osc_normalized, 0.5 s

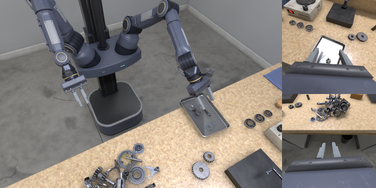R 503 -270 1032, 74 7 -67, 10 -99 0, 20. L 766 257 1025, 69 19 -70, 27 -96 0, 68. Camera 1084 -262 1753, -55 28 -79, 46 89 0

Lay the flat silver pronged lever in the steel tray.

[0.000, 0.000, 0.000, 0.000, 0.000, 0.000, 0.63, -0.084, -0.004, 0.052, 0.000, -0.006, -0.002, -0.24]
